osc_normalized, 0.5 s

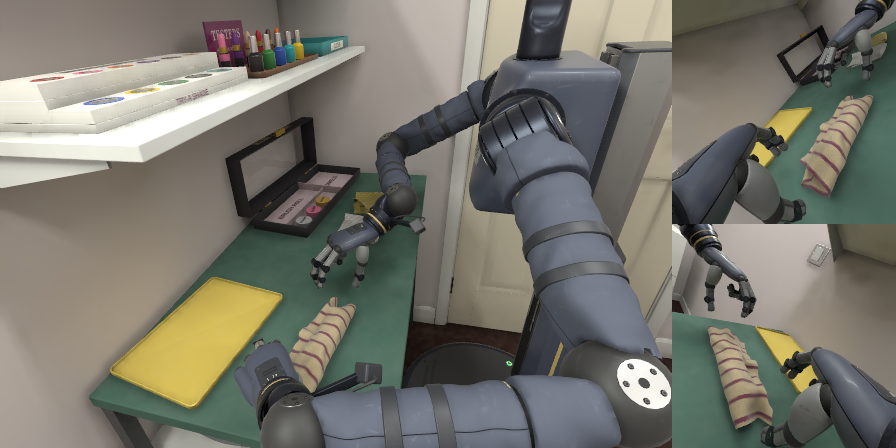R 372 241 532, 21 34 -92, 68 62 39, 74, tips 15 2 124, 24 91 126, 6 91 125, -10 40 66, -22 39 60. L 375 496 528, 22 -31 -92, -73 58 -37, 68, tips 15 -5 124, 23 -88 125, 6 -88 125, -10 -40 66, -21 -39 60. Base. Camera 141 797 1021, 33 -80 -50, -94 -35 -6

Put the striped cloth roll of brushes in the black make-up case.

[-0.023, 0.121, -0.032, -0.050, 0.279, -0.360, -0.55, 0.000, 0.000, 0.000, 0.000, 0.000, 0.000, 0.000, 0.000, 0.000, 0.000, 0.000, 0.000, 0.000, 0.000, 0.000, -0.022, -0.079, -0.024, 0.055, 0.237, 0.405, -0.41, 0.000, 0.000, 0.000, 0.000, 0.000, 0.000, 0.000, 0.000, 0.000, 0.000, 0.000, 0.000, 0.000, 0.000, 0.000, 0.000, 0.000, 0.000]
